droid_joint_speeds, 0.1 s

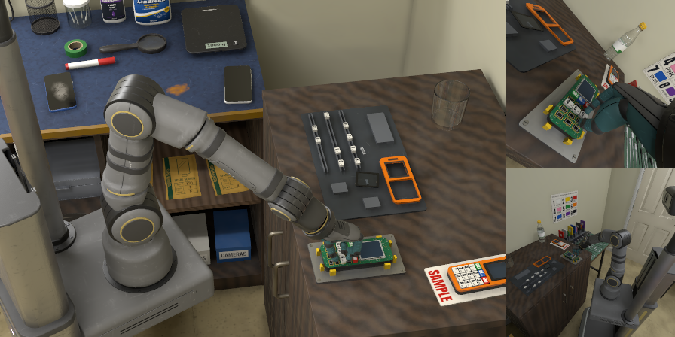R joints 14 1 -30 127 35 19 -47, 379 -246 39, 0 0 -100, 89 -45 0, 6, tips 13 26 105, 13 52 106, 6 37 57. Torso joints 491. Base. Camera -300 -1044 1305, 37 61 -70, 85 -53 -1

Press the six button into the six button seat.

[0.03, 0.16, -0.04, -0.37, -0.66, 0.76, 0.44, 0.92, 0.000, 0.000, 0.000, 0.000, 0.000, 0.000, 0.000, 0.000, 0.000, 0.000, 0.000, 0.000, 0.00]
